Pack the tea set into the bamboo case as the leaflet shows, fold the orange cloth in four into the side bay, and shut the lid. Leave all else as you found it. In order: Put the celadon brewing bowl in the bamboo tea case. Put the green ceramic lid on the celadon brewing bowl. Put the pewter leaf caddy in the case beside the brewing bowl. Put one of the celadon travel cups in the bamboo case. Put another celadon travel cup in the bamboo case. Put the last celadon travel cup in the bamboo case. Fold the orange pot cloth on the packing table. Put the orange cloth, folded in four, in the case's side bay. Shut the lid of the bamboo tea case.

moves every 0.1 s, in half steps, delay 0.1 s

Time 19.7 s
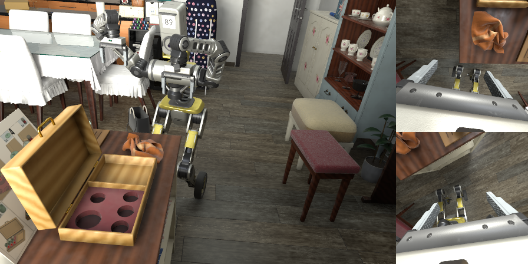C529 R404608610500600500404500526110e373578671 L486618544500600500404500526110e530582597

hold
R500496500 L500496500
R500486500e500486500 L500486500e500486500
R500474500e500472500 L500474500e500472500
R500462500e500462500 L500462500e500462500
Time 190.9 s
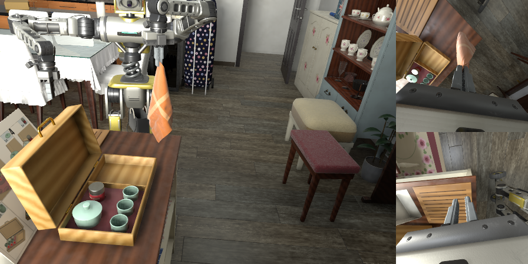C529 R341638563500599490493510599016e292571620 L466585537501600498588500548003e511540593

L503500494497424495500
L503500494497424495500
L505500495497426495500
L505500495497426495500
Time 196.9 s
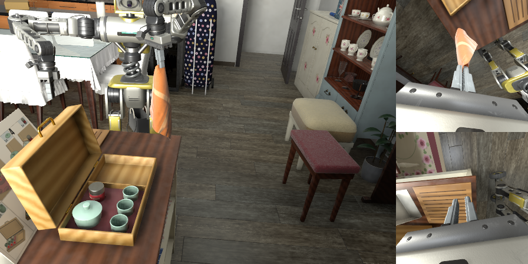C529 R341638563500599490493510599016e292571620 L469585534511599509434501575003e499533591

hold
hold
hold
hold
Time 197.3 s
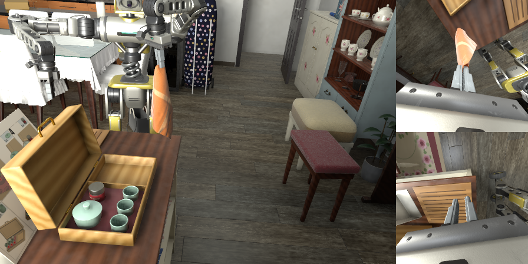C529 R341638563500599490493510599016e292571620 L469585534511599509434501575003e499533591

hold
hold
hold
hold
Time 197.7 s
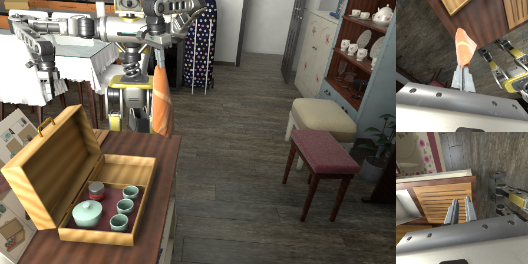C529 R341638563500599490493510599016e292571620 L469585534511599509434501575003e499533591

hold
R540496501495512491500
R583494500491524482504
R606492500490528478500
R608490500490530476500e523482447
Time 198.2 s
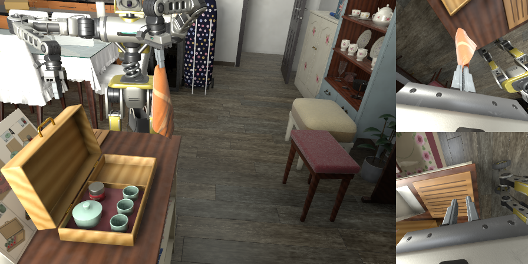C529 R353637563507599485506515599020e293570617 L469585534511599509434501575003e499533591

R609490500490532476500
R609490500490532474503
R611490501488532474500
R610490498488534474500
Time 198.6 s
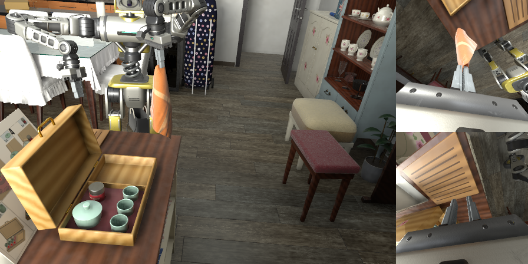C529 R379635563521594473534519592023e301567600 L469585534511599509434501575003e499533591

R608490498488534474500e560502423
R608488498489534472504e570504423
R608488498489534472500
R608488498488534474500
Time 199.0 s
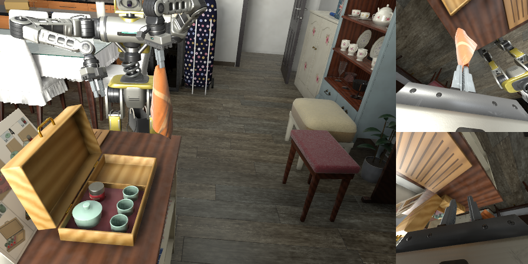C529 R400633563529587460556518581027e311568588 L469585534511599509434501575003e499533591

R606488498490534474500
R606488498490534474503e612536440
R606488498488532474500e620532450
R606488498488532474500
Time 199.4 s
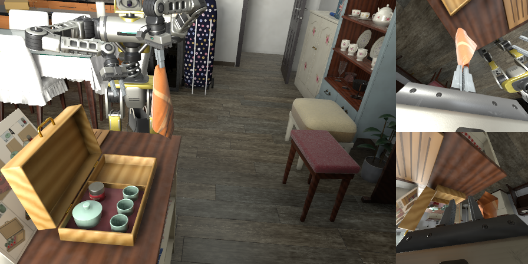C529 R423630563533577446577511563030e333575572 L469585534511599509434501575003e499533591

R602490495490530476500
R595494488491526480500
R573504474494518487500
R551510462495510491503
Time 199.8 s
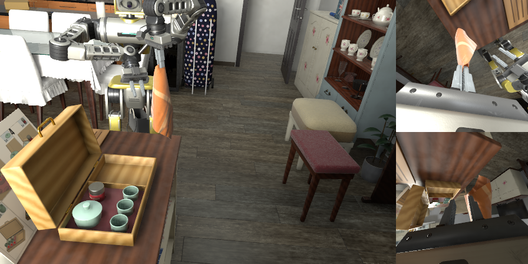C529 R444629561532568434589502546030e359583567 L469585534511599509434501575003e499534591

R534514455
R524516455e508500501
R511510471e500494500
R504504490
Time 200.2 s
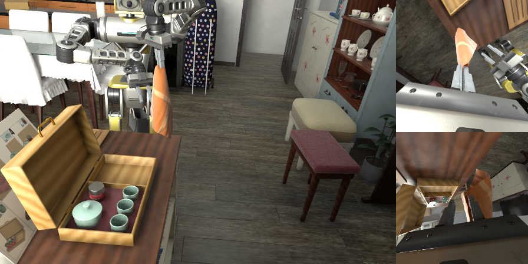C529 R451632551532566432590500543033e366585567 L469585534511599509434501575003e499533591

hold
hold
hold
hold
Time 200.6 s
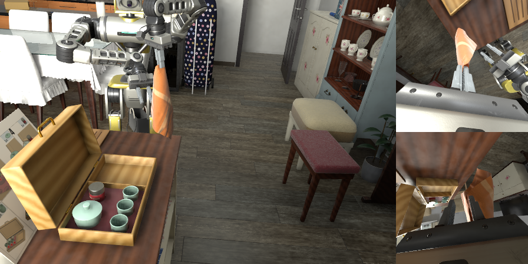C529 R451632551532566432590500543033e366585567 L469585534511599509434501575003e499533591

hold
hold
R500500502
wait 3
R509508481500502500500
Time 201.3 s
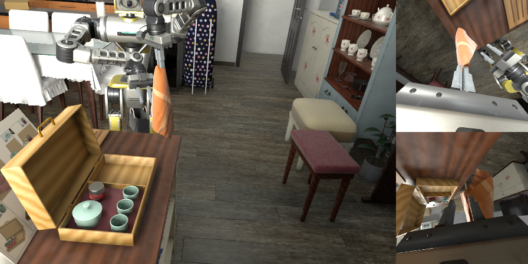C529 R451632551532566432590500543033e366585567 L469585534511599509434501575003e499533591

R518512465
R519512463500502500500
R516508468
R513504472
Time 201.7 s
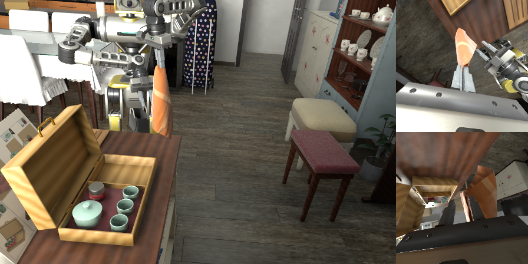C529 R455634544531566431591500542033e368586567 L469585534511599509434501575003e499533591

R513502474
R513504474
R512504476500500500497
R507500483
